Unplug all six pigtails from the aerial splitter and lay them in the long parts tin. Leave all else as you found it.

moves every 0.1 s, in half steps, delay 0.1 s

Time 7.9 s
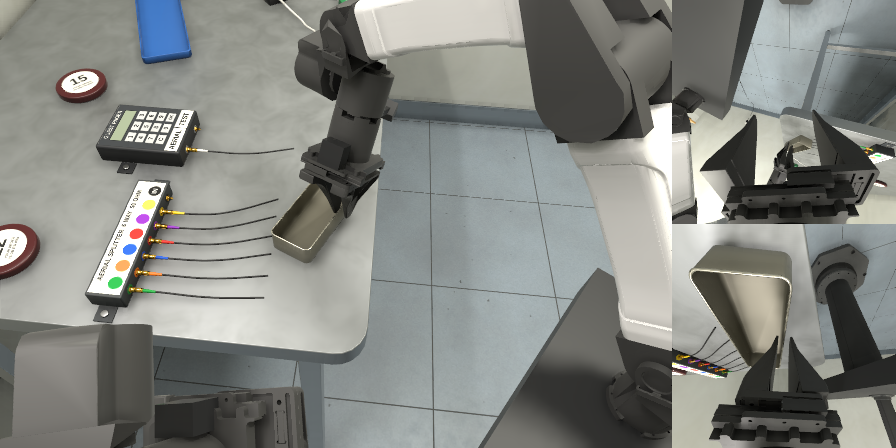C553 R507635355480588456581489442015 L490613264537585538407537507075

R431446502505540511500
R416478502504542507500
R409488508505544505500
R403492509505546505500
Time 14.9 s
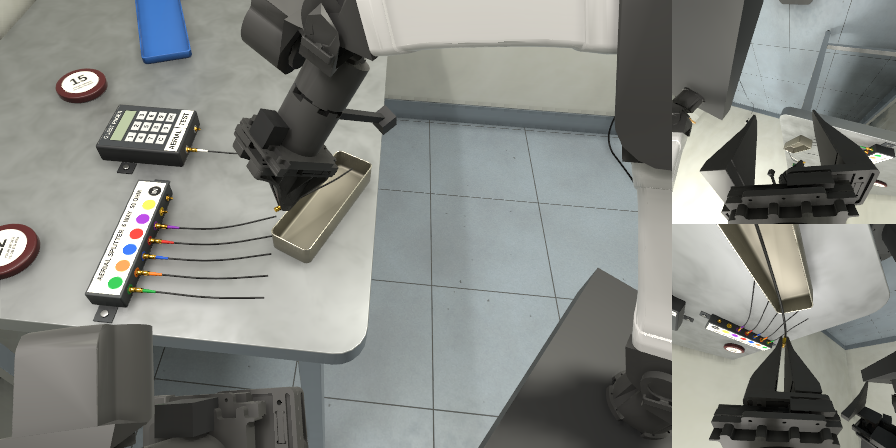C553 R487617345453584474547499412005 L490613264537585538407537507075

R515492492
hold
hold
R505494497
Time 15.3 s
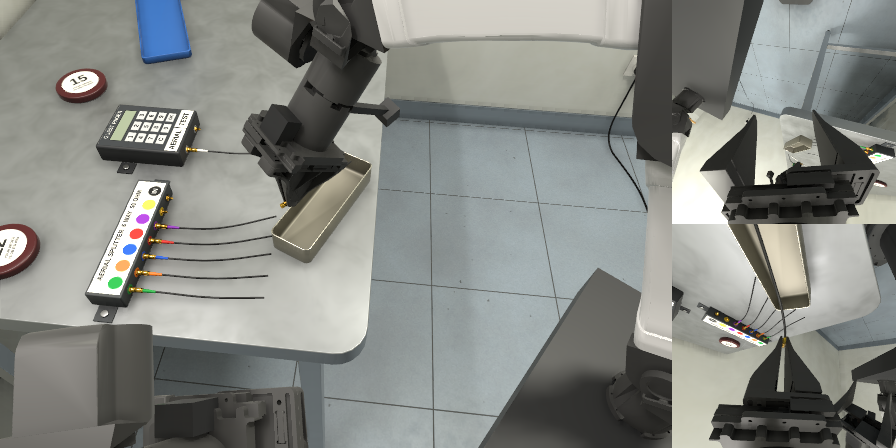C553 R490617344454584471553499415005 L490613264537585538407537507075

hold
hold
R504522501498498500500
R504552507
R508580517499496502500
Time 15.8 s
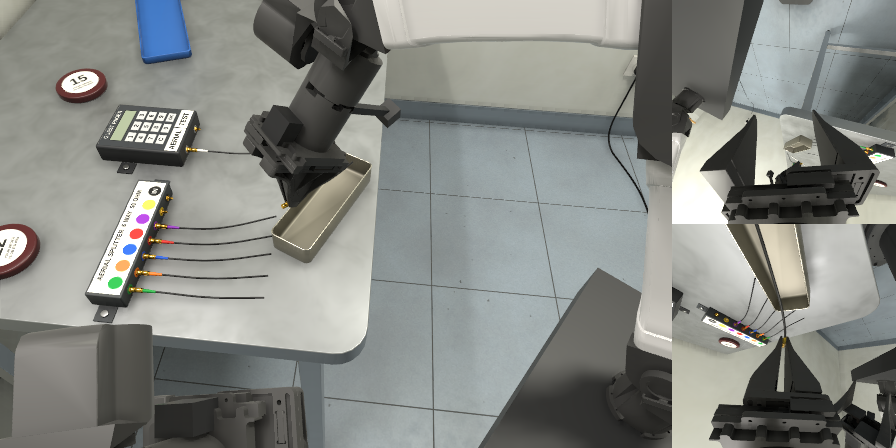C553 R491618344454584471553499415005 L490613264537585538407537507075

R512596522
R514596517
R513588509
R505570497498500499500
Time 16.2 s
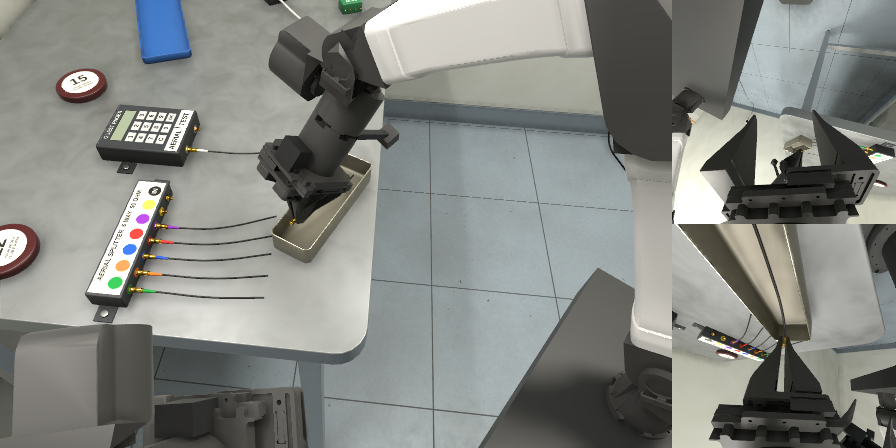C553 R492632347454584470554500416005 L490613264537585538407537507075

R499556488497500497500
R497542488
R500532490
R500524492
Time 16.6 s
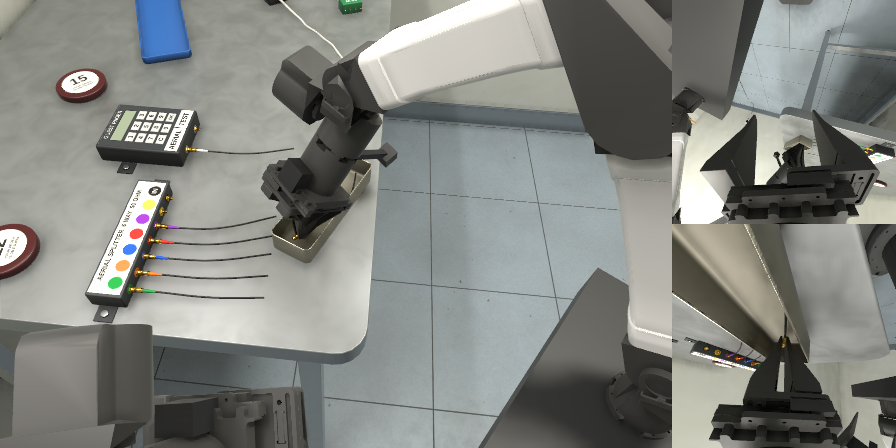C553 R492639347454584470554499416005 L490613264537585538407537507075

hold
hold
hold
R504516491499500496511
hold
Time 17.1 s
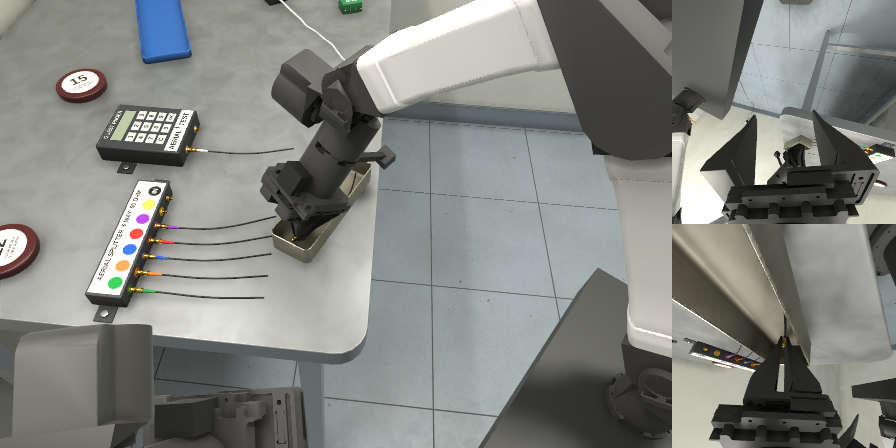C553 R491639347454584470554500416005 L490613264537585538407537507075

hold
hold
R508494490
R504454493499502496500
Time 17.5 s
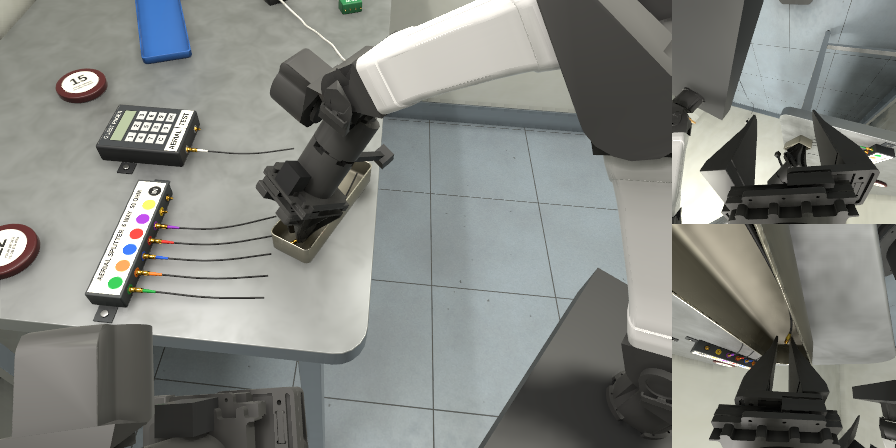C553 R491639347453583471554501416016 L490613264537585538407537507075

R495420497500508498500
R479396505502520501500
R452406514507532502500
R422440517507540502500
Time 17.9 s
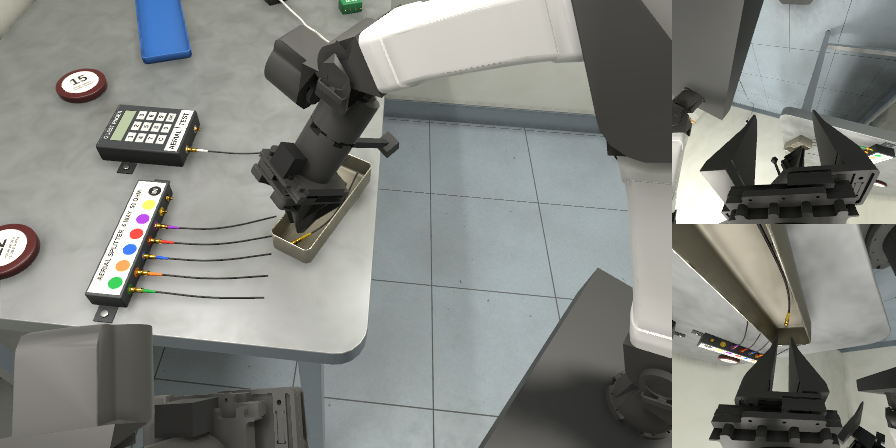C553 R490630346453584472549498413016 L490613264537585538407537507075

R402470513505544503500
R392488514503544503500
R395504509500546498500
R406516504496546493500
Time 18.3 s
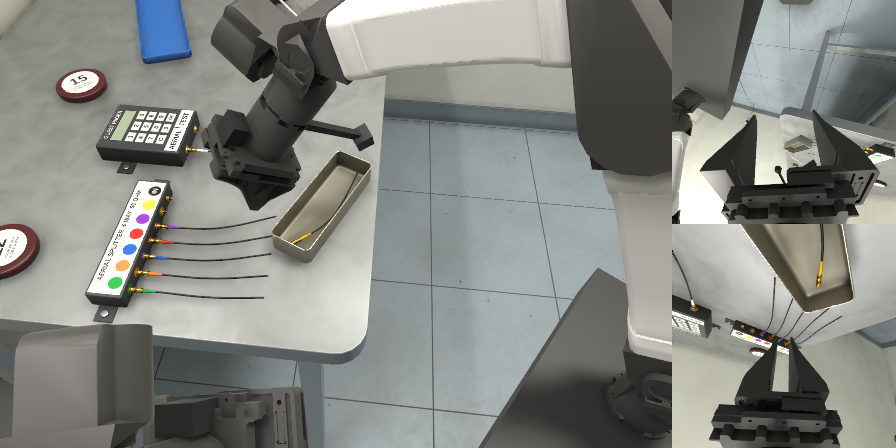C553 R475623349447584487525501403016 L490613264537585538407537507075

R408520502498546490500
R406522502498544492500
R408530502501542496500
R418546501500538498500
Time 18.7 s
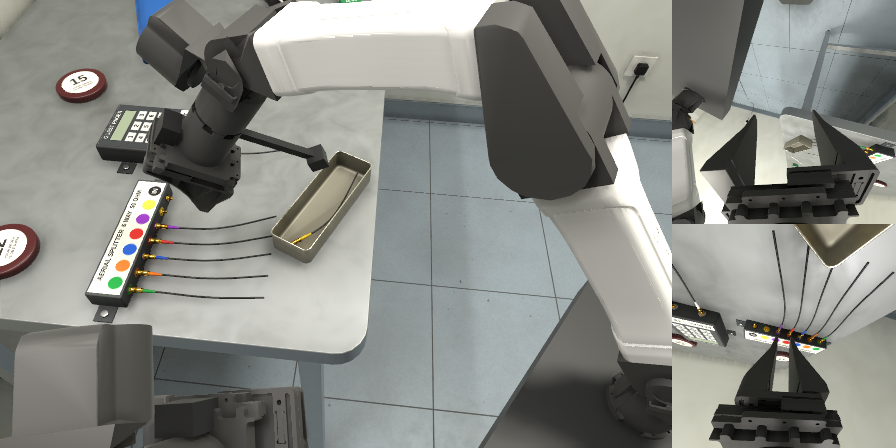C553 R459626350449586500499499400016 L490613264537585538407537507075

R431558502500530500500
R438560507503520503500
R450554508503512503500
R468546504502506501500
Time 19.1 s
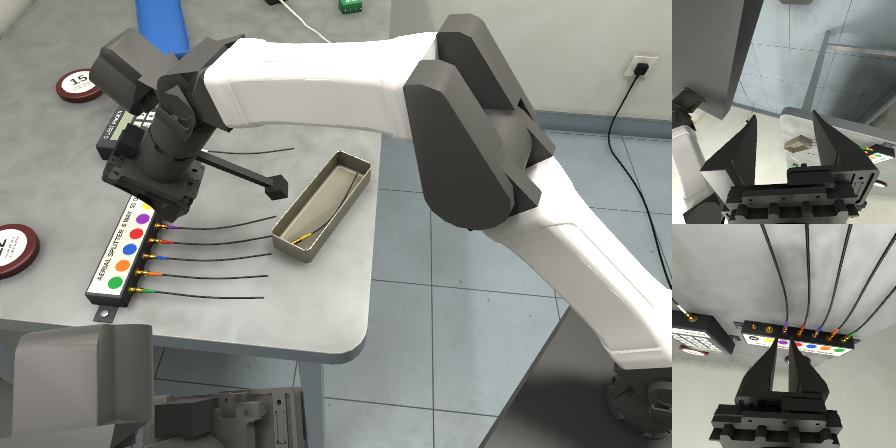C553 R449633350450586508483499401016 L490613264537585538407537507075

R480538501500504500500
R489532498500502498500
R491528498
R493522498
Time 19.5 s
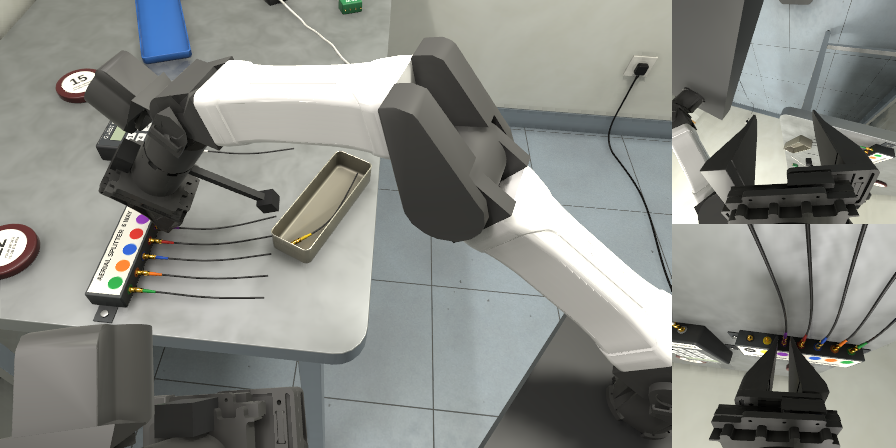C553 R445639351450586509481499402016 L490613264537585538407537507075

hold
hold
hold
R495514497500500498484
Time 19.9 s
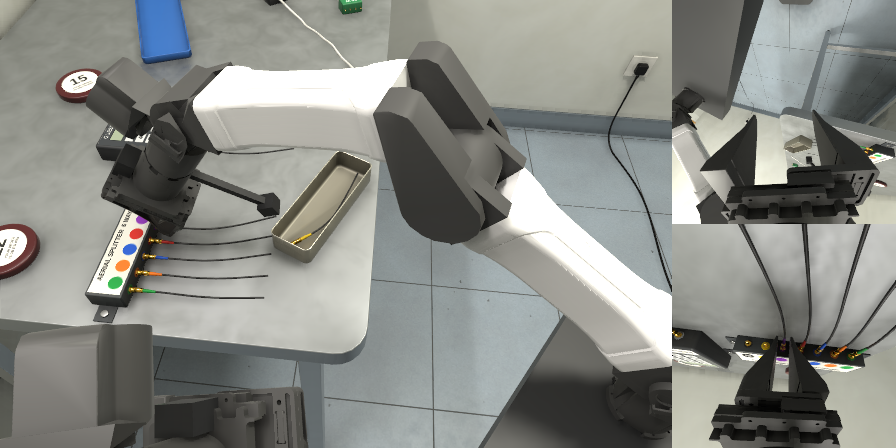C553 R445640351450586509481499402016 L490613264537585538407537507075

hold
hold
hold
R501512498
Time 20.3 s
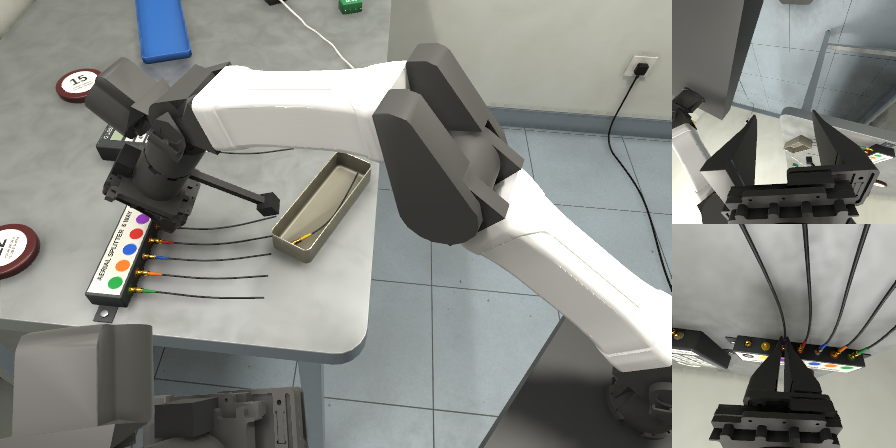C553 R445640351451587509481499402004 L490613264537585538407537507075

R526506498498502490500
R553504499495504481500
R569500496493506473500
R581496495494508468500
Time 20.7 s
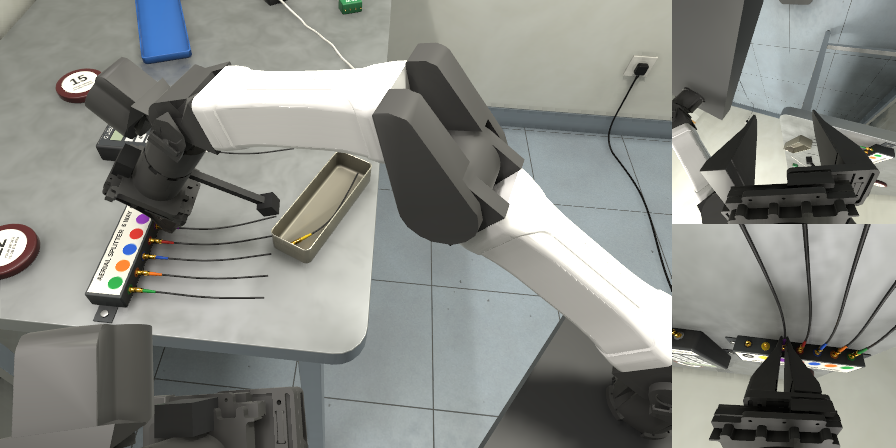C553 R446640352451587510480500402004 L490613264537585538407537507075

R594492496493508465500
R602490498492508461500
R602484498
R589476501494508468500
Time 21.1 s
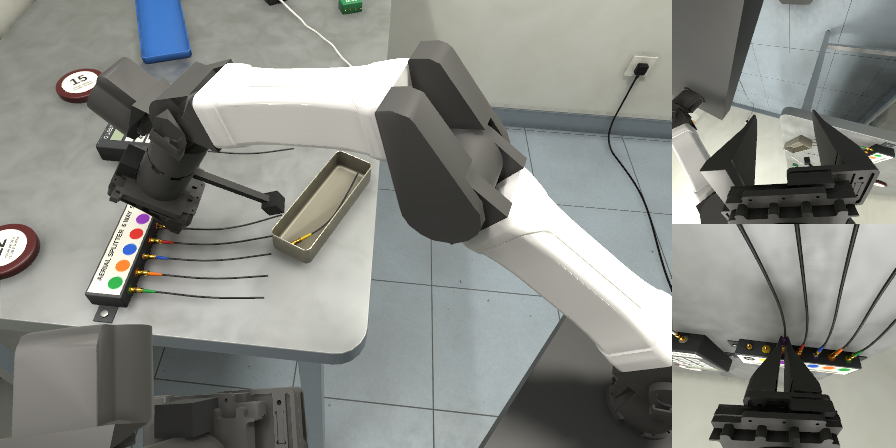C553 R452640351459591509479500402005 L490613264537585538407537507075

R548472505
hold
hold
R506488501
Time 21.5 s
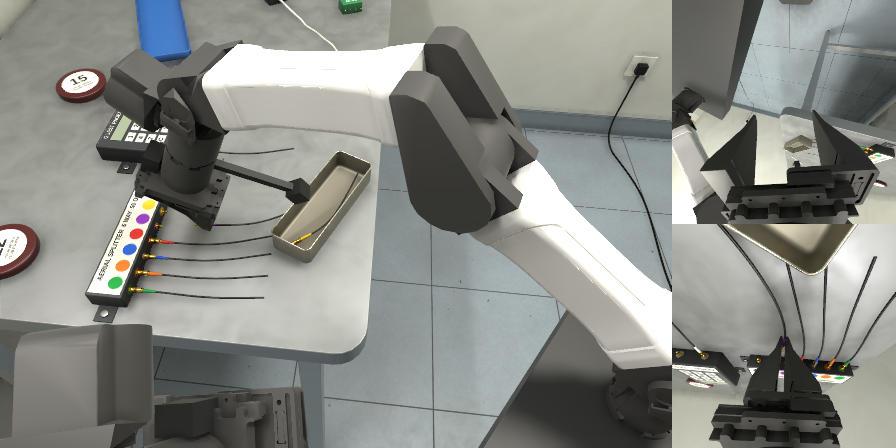C553 R459638352467594508476500403005 L490613264537585538407537507075

R502482501502500500500
R481458496506500509500
R461430493509496518500
R461412491510484522500
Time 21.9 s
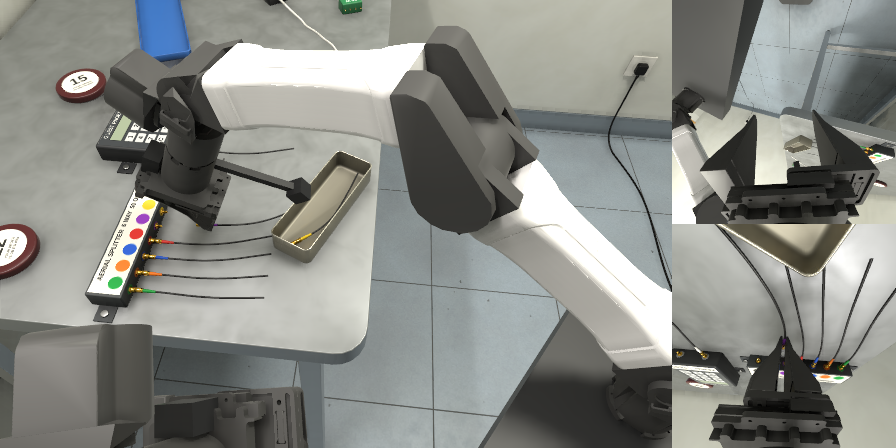C553 R459637351467594508476500403005 L490613264537585538407537507075

R473404492508472523500
R486402501508464523500
R497406503508460525500
R519426504507460519500
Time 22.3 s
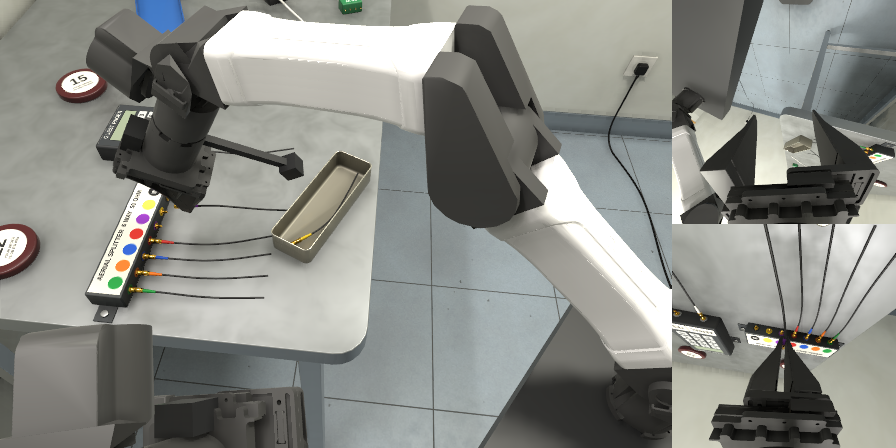C553 R455626350457590507488502401005 L490613264537585538407537507075

R546450503503460512500
R567476498499460504500
R578486491499458502500
R590490482496458499500
